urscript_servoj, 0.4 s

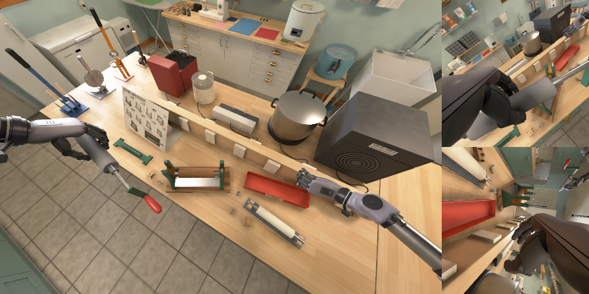R joints -26 73 112 125 -21 -136, 447 -399 239, 82 0 -57, 0 100 0, 46, tips 15 17 124, 23 77 125, 5 77 125, -14 78 122, -35 78 109. L joints 26 74 119 100 -84 -2, 441 380 508, -9 -11 -99, -76 64 0, 38, tips 15 -19 125, 23 -72 126, 5 -72 126, -13 -73 122, -33 -71 109. Torso joints 796. Base. Head 0 60. Camera 227 0 902, 50 0 -87, 0 -100 0
servoj([-0.4561, 1.2681, 1.9550, 2.1745, -0.3696, -2.3677]) # right
rq_move(134) # right
set_thumb([0.015, 0.017, 0.124]) # right
set_index([0.023, 0.077, 0.125]) # right
set_middle([0.005, 0.077, 0.125]) # right
set_ring([-0.014, 0.078, 0.122]) # right
set_little([-0.035, 0.078, 0.109]) # right
servoj([0.4508, 1.2831, 2.0848, 1.7508, -1.4644, -0.0324]) # left
rq_move(154) # left
set_thumb([0.015, -0.019, 0.125]) # left
set_index([0.023, -0.072, 0.126]) # left
set_middle([0.005, -0.072, 0.126]) # left
set_ring([-0.013, -0.073, 0.122]) # left
set_little([-0.033, -0.071, 0.109]) # left
set_torso([0.796])
set_base([0.000, 0.000, 0.0000])
set_head([-0.0004, 1.0482])

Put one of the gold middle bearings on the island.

servoj([-0.4538, 1.2619, 1.9565, 2.1609, -0.3711, -2.3584]) # right
set_index([0.024, 0.078, 0.125]) # right
set_ring([-0.014, 0.077, 0.122]) # right
set_little([-0.034, 0.078, 0.109]) # right
servoj([0.4606, 1.2792, 2.0816, 1.7516, -1.4746, -0.0309]) # left
rq_move(193) # left
set_thumb([0.017, -0.044, 0.119]) # left
set_index([0.022, -0.059, 0.123]) # left
set_middle([0.005, -0.065, 0.124]) # left
set_ring([-0.013, -0.070, 0.121]) # left
set_little([-0.035, -0.070, 0.109]) # left
set_base([-0.010, 0.113, -0.0013])
